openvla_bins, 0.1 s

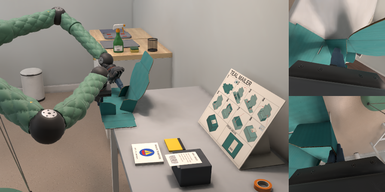R -230 36 1730, -10 64 77, -98 8 -19, 3. L -126 -43 1912, 49 81 -32, 41 -54 -74, 0. Base. Camera 700, 0 -93 -36

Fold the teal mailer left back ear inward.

128 128 128 128 128 128 0 130 131 124 128 123 127 0 128 128 128
